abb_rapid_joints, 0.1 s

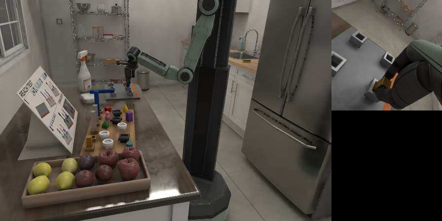R joints 76 8 106 -36 -94 56, 93 -509 978, -4 -3 -100, -77 -63 5, 5, tips 21 39 148, 22 72 150, 8 54 76, -13 52 68. Torso joints 781. Base. Camera 1481 362 1462, -85 -36 -39, -40 91 4
MoveAbsJ [75.6,8.0,105.9,-35.8,-93.6,56.4], vmax, fine, tool0;
g_MoveTo 4.7;
Set_thumb [20.9,39.3,148.3];
Set_index [21.8,72.5,149.8];
Set_middle [8.4,53.7,76.2];
Set_ring [-13.4,52.1,67.6];
Set_torso [780.7];
Set_base [0.0,0.0,0.0];

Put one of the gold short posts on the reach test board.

MoveAbsJ [75.6,7.9,105.9,-35.8,-93.5,56.4], vmax, fine, tool0;
g_MoveTo 0.0;
Set_thumb [21.4,48.3,145.8];
Set_index [22.3,64.0,147.3];
Set_middle [8.4,53.2,76.4];
Set_ring [-13.4,52.2,67.6];
